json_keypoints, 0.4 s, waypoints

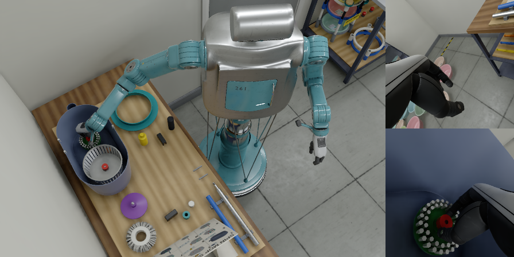R 126 -749 72, 3 5 -100, -43 -90 -6, 13, tips 14 27 124, 16 65 125, 7 44 65. L 319 280 188, 0 0 -100, -99 -13 0, 22, tips 15 -21 124, 15 -72 125, 6 -43 74. Base. Camera 979 -244 1775, -46 0 -89, 3 100 -2
{"right": {"points": [122.8, -755.7, 192.1, 133.1, -734.6, 73.2, 119.0, -764.2, 71.3], "thumb": [13.8, 26.5, 124.3], "index": [15.7, 65.2, 125.2], "middle": [6.6, 43.5, 65.4]}, "left": {"points": [319.9, 279.8, 307.9, 298.5, 277.0, 188.0, 340.1, 282.6, 187.8], "thumb": [14.8, -20.8, 124.2], "index": [15.1, -72.4, 125.0], "middle": [6.1, -43.2, 74.2]}, "base": [0.0, 0.0, 0.000]}

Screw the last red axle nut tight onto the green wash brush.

{"right": {"points": [120.2, -751.6, 192.8, 134.5, -744.9, 73.4, 116.5, -753.4, 72.4], "thumb": [15.9, 35.1, 122.3], "index": [16.2, 58.7, 123.2], "middle": [6.6, 44.5, 63.0]}, "left": {"points": [319.9, 279.6, 308.3, 298.6, 276.8, 188.4, 340.2, 282.4, 188.2], "thumb": [14.6, -20.5, 124.3], "index": [14.9, -72.6, 125.0], "middle": [6.1, -42.9, 74.1]}, "base": [-0.1, 0.0, 0.000]}
